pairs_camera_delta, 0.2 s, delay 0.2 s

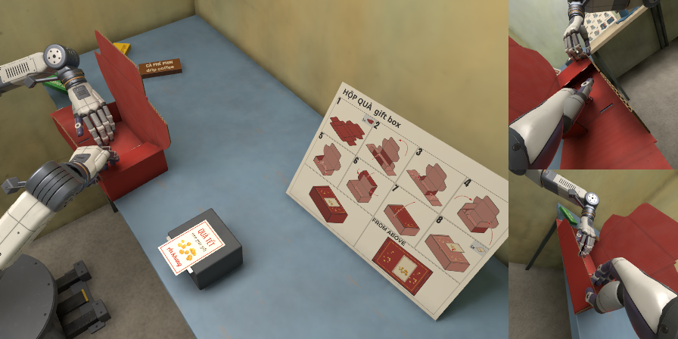R -363 17 952, 7 42 91, -4 -91 42, 11, tips 20 43 119, 21 66 124, 4 73 123, -13 83 122, -28 85 109. L -449 -100 1151, 14 80 59, -58 -41 70, 0, tips 56 -104 74, 21 -105 125, 5 -109 125, -12 -107 122, -28 -98 105. Camera 1604, -1 -65 -76

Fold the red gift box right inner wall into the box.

R: position x=+17 y=-16 z=+20 rotation rx=-0.1 ry=-18.7 rz=-15.1 grip=-11 thumb thumb_x=-2 thumb_y=+9 thumb_z=-3 index index_x=+0 index_y=-11 index_z=-2 middle middle_x=+0 middle_y=-9 middle_z=-1 ring ring_x=+0 ring_y=-17 ring_z=+0 little little_x=+0 little_y=-16 little_z=+0 | L: position x=-2 y=+9 z=+11 rotation rx=-0.5 ry=-1.9 rz=+2.2 thumb thumb_x=-1 thumb_y=+0 thumb_z=+1 index index_x=+0 index_y=-1 index_z=-1 middle middle_x=+2 middle_y=+7 middle_z=+1 ring ring_x=+0 ring_y=-1 ring_z=+0 little little_x=+0 little_y=+0 little_z=+0
